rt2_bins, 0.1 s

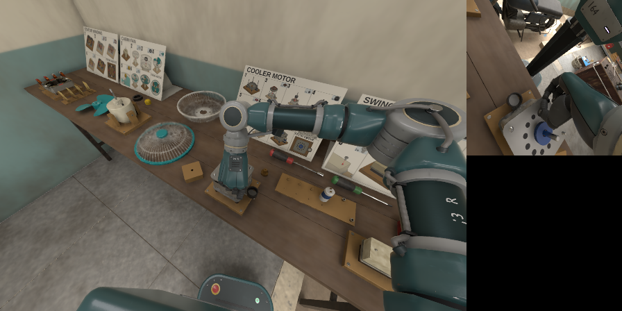R 374 49 113, 11 6 -99, -98 -16 -12, 0, tips 18 39 105, 19 54 106, 6 45 63, -10 42 56, -22 41 51. Base. Camera 130 12 554, 63 13 -76, 20 -98 0

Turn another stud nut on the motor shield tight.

0 128 128 128 131 130 93 255 128 128 128 128 128 128 128 128 128 128 128 128 128 128 128 128 128 128
